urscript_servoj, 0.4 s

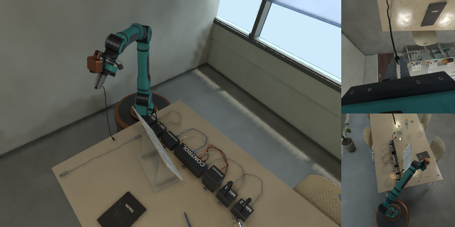R joints 14 -8 84 -17 64 25, 658 -205 1245, 55 -41 -73, 60 80 0, 11. Base. Camera 1540 55 1929, -70 10 -71, 7 100 7
servoj([0.2368, -0.1352, 1.4632, -0.3018, 1.1219, 0.4388])
rq_move(231)
set_base([0.000, 0.000, 0.0000])

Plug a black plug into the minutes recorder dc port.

servoj([0.2599, -0.2320, 1.4638, -0.1141, 1.1433, 0.1634])
rq_move(255)
set_base([0.000, 0.000, -0.0001])
